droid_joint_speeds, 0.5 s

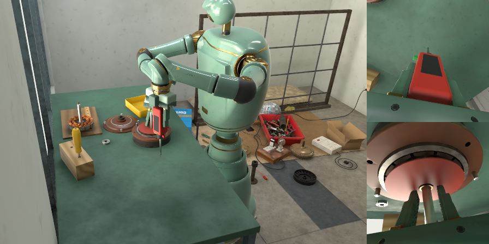R joints 82 22 -96 113 65 -75 78, 453 40 73, 41 39 -82, -70 72 0, 32. L joints 106 52 -85 89 140 -126 106, 519 320 244, 1 0 -100, -40 92 0, 42. Torso joints 330. Base. Camera 931 1362 842, -39 -79 -47, -91 42 4

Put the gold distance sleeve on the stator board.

[-0.01, 0.00, 0.00, -0.01, 0.00, 0.01, 0.00, 0.79, 0.00, 0.00, 0.00, 0.00, 0.00, 0.00, 0.00, 0.71, 0.000, 0.000, 0.000, 0.000]
